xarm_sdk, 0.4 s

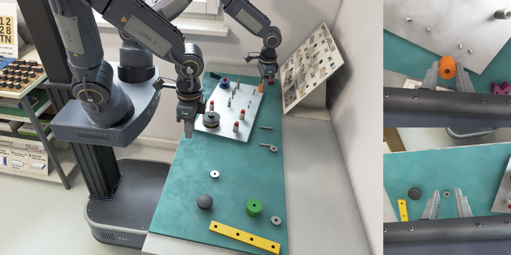R 360 -253 191, 0 0 -100, 4 100 0, 26. L 607 203 80, 1 0 -100, -18 98 0, 28. Base. Camera 461 -833 714, -12 74 -66, 99 16 0
right.set_servo_cartesian([360.1, -252.7, 190.7, 179.8, -0.1, 177.6])
right.set_gripper_position(197)
left.set_servo_cartesian([606.7, 202.7, 79.5, -179.9, 0.4, -169.5])
left.set_gripper_position(215)
base.move(0.0, 0.0, 0.0)

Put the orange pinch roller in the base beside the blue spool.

right.set_servo_cartesian([360.1, -252.7, 190.7, 179.8, 0.0, 177.6])
left.set_servo_cartesian([507.5, 210.5, 99.2, -179.9, -0.3, -151.9])
left.set_gripper_position(0)
